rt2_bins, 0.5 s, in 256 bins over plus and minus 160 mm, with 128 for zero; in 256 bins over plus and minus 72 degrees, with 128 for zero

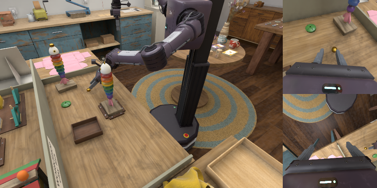R 460 -220 308, 1 -1 -100, -1 100 -1, 110. L 648 165 59, 71 1 -71, 0 -100 -1, 40. Camera 434 1018 626, -10 -78 -61, -99 12 0

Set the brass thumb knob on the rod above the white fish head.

0 128 128 128 128 128 128 0 144 124 117 127 129 128 162
